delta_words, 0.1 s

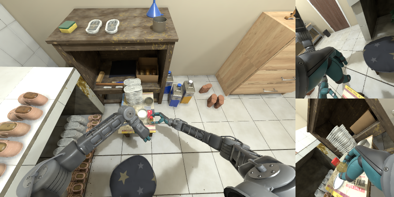R 34 812 307, -96 18 -23, -23 -1 97, 32, tips 16 23 124, 21 71 125, 4 70 125, -12 68 121. L -35 689 150, 2 100 2, -77 1 64, 36, tips 15 -21 124, 24 -72 125, 6 -72 125, -10 -40 66. Base. Camera 1177, 0 85 53, 100 0 0

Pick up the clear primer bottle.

R left 6 up 7 near 33 ccw 10 close 15t500531489i499481494m500490496r500496499 L right 1 down 1 near 2 cw 29 tipleft 1 open 1t500500500i500500500m500500500r500500500 B500500500
